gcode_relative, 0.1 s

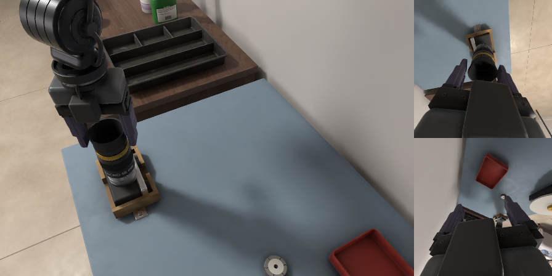R 530 -172 218, 7 53 -85, -78 -50 -37, 94. L 216 268 158, 0 0 -100, -90 43 0, 70. Base. Camera 212 -117 552, 28 59 -76, 89 -45 -1

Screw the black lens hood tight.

T2 G91 G1 X-0.1 Y-0.6 Z0.1 A0.2 B0.0 C12.1 S69.9
